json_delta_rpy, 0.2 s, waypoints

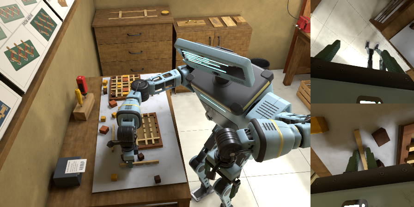R 615 -87 31, 0 0 -100, -48 -88 0, 20. L 477 337 252, 0 0 -100, 0 -100 0, 110. Base. Camera 956 653 1057, -44 -64 -63, -81 58 -3

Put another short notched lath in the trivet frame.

{"right": {"position": {"x": 0.0, "y": -0.1, "z": 0.1}}, "left": {"position": {"x": 0.1, "y": -0.1, "z": -0.1}}, "base": {"forward": -0.1, "left": 0.0, "turn_left": 0.0}}
